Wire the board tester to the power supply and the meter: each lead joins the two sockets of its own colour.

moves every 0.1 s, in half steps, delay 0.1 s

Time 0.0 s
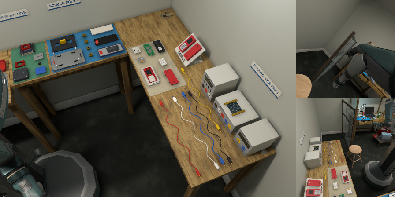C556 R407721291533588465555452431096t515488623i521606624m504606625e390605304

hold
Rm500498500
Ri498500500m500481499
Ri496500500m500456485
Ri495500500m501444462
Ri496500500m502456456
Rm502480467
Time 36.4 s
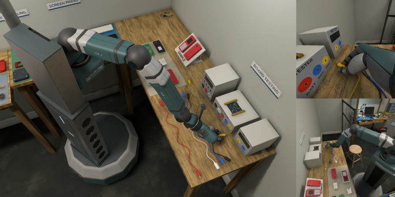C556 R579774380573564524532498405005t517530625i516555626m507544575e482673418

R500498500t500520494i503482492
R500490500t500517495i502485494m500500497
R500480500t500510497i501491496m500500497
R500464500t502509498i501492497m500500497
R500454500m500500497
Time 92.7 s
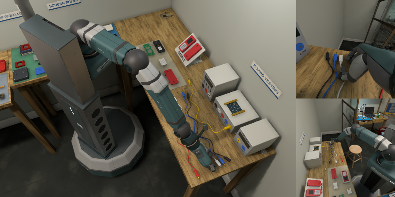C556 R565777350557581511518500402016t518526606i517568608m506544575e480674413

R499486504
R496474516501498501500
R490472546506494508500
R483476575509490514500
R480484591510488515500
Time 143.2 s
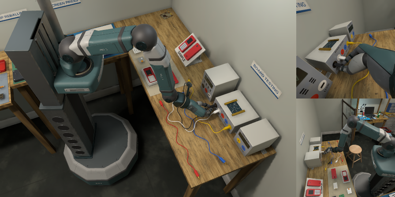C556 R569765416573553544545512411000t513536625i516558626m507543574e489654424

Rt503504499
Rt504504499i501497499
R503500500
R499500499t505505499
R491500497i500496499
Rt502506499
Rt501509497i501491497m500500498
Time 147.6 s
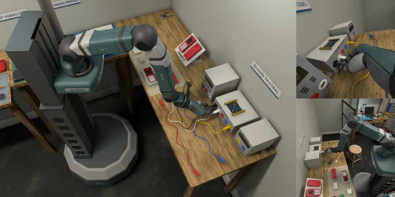C556 R569766417573553544545512412000t515538624i516556624m506544568e489654424

Rt500492501i499508501m500500502
Rt500497501i500503501m500500502
hold
R496496499t500501500i500499500m500500502
R489488495500502500500m500500502
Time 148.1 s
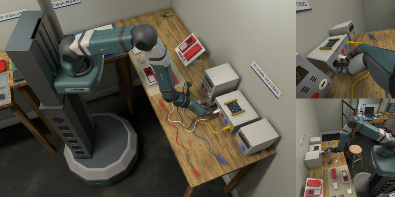C556 R568766417573553544545512412007t515531625i516563626m507544572e489653424

R480472489
R467452482500504500500i500499500m500500502
R463442481500506500500
R467448485
R479466491500502500500
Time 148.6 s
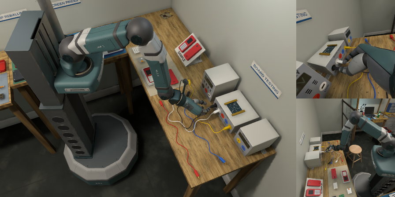C556 R561755413574553542542512410006t515532625i516562626m507543574e483641423

R491486497
hold
hold
hold
R494500483500504500500t500494500i500507500
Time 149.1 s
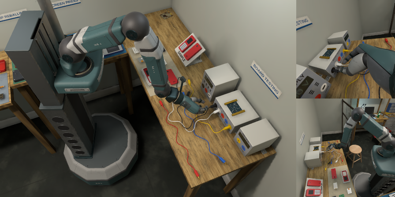C556 R559752412574553541541512410006t515532625i516562626m507543575e481640423

R486502462501508501500
R476504433504516501500t500494500
R465506409506520503500
R459506395504524504500
R456504386504526504500
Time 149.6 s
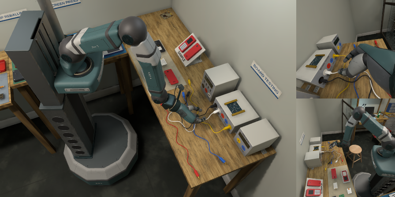C556 R552753393579553531527516405016t515525625i516568626m507544575e478639414

R456502384506526503500
R456500384506526503500
R456500384506526503500
R456504384506524503500
R458516385503524503500
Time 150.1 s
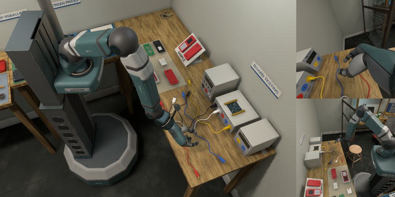C556 R542754363583554515504521402016t515525625i516569626m507544575e471639400

R458526388504524501500
R458538394506522503500
R462540403504520501500
R470534427503514500500
R479524452501510501500
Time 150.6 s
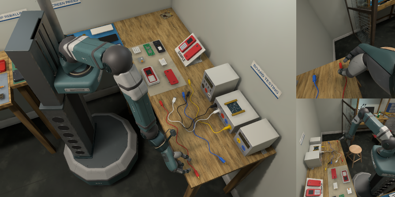C556 R533763337584554502486525404016t515525625i516569626m507544575e467648387

R487510476
hold
R499500499
hold
R503502500
R516506504500498500500
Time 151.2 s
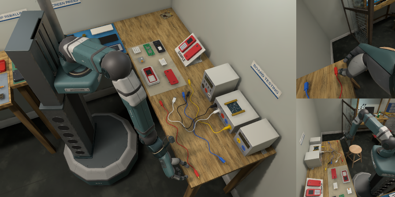C556 R531764334584555501484526405016t515525625i516569626m507544575e466649386

R531512508500496500500
R543520510500494500500
R544526509500494500500
R530530506500496500500
R513528504500498500500
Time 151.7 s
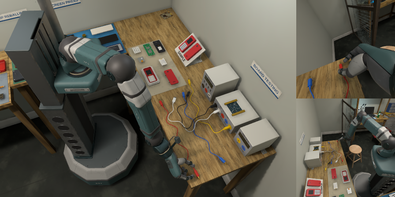C556 R540769336584555505488526404016t515525625i516569626m507544575e471657387

R511520505500498500500
R520510508500496500500
R526502511497494500500
R524502512496494502500
R524502515494492500500i499500500
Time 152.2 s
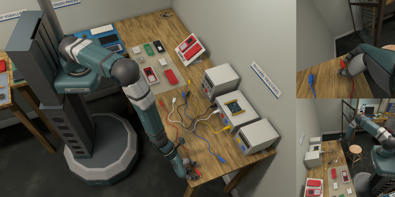C556 R545773338583555507491525404016t515525625i516568626m507544575e473660387

R524502518489490500500
R523504519483486500500
R523504522480486500500
R520504525482486499500
R519504526482486499500
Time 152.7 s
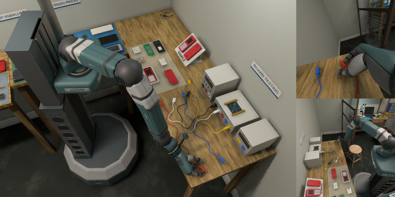C556 R551773343582556509503512401016t515525625i515568625m507544575e476664390

R518504528487488499500
R518504528494492500500
R515502528497494500500
R513502529500494500500
R511502527
